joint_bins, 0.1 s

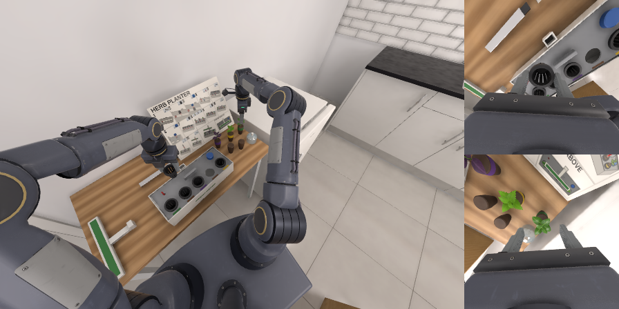R joints 26 51 20 48 -35 79 -68, 604 -427 133, 0 0 -100, 86 -50 0, 74. L joints -34 37 -6 94 -16 61 11, 442 17 173, 0 0 -100, -47 -88 0, 52. Torso joints 505. Base. Camera 37 -39 709, 51 -30 -81, -50 -86 0

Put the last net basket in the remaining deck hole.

128 128 128 128 128 128 128 171 120 133 130 124 129 129 138 101 128 128 128 128
